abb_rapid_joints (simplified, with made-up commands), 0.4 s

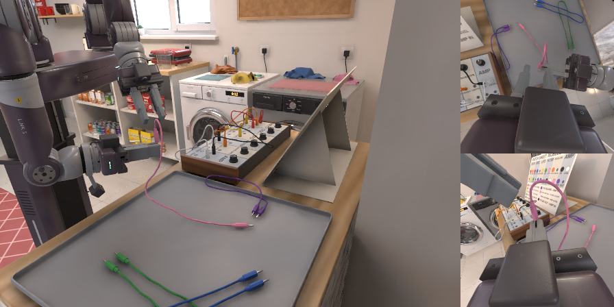R joints 52 39 85 62 -92 -84 -5, 367 -221 1006, 76 65 -10, 65 -76 0, 2. L joints -52 33 18 114 7 -25 -3, 360 -186 1077, 43 -48 -77, -75 -66 0, 30. Torso joints 873. Base. Camera 655 -826 1286, -16 89 -42, 99 16 -3
T_ROB_R: MoveAbsJ [51.7,39.3,84.6,61.6,-91.6,-84.3,-5.4], v10, fine, tool0;
T_ROB_R: g_MoveTo 2.0;
T_ROB_L: MoveAbsJ [-52.4,32.9,18.3,113.9,6.5,-25.4,-2.9], v10, fine, tool0;
T_ROB_L: g_MoveTo 30.2;
Set_torso [872.6];
Set_base [0.0,0.0,0.0];

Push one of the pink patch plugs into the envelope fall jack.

T_ROB_R: MoveAbsJ [51.6,39.4,84.5,61.6,-91.6,-84.2,-5.2], v10, fine, tool0;
T_ROB_R: g_MoveTo 0.2;
T_ROB_L: MoveAbsJ [-53.5,34.0,17.6,111.9,7.3,-23.8,-3.1], v40, fine, tool0;
Set_base [-0.1,0.1,0.0];
